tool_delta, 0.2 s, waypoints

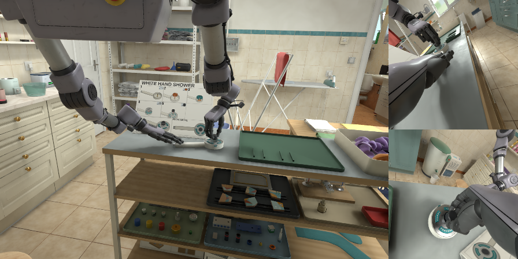R 109 396 1067, 1 100 1, -80 1 -60, 22, tips 14 28 124, 22 64 125, 5 65 125, -12 41 59, -27 37 54. L -140 467 1028, 22 97 -5, -97 21 -11, 30, tips 55 -104 74, 30 -143 97, 5 -154 102, -20 -144 98, -44 -120 88. Base. Camera 459, 1 33 94, 100 -3 0

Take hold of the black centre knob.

R501500500500500601485t504519495i499489497m500489496r500501497l500501497 L502504506496501499485t500500500i500500500m500516514r500500500l500498497
